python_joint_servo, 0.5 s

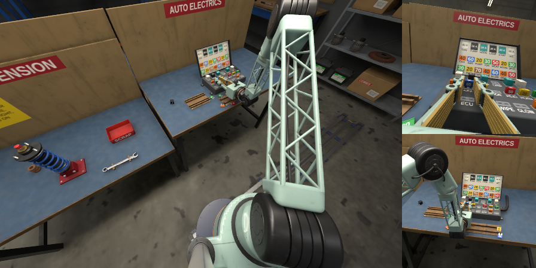R joints 15 65 105 136 76 7, 1031 -35 932, 88 46 -12, 47 -88 0, 28. Torso joints 166. Base. Camera 51 203 1585, 57 -5 -82, -9 -100 0
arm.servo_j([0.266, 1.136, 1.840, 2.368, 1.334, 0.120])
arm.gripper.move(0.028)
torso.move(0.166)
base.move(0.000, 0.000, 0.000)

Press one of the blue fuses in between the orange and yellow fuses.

arm.servo_j([0.263, 1.154, 1.825, 2.369, 1.311, 0.121])
arm.gripper.move(0.018)
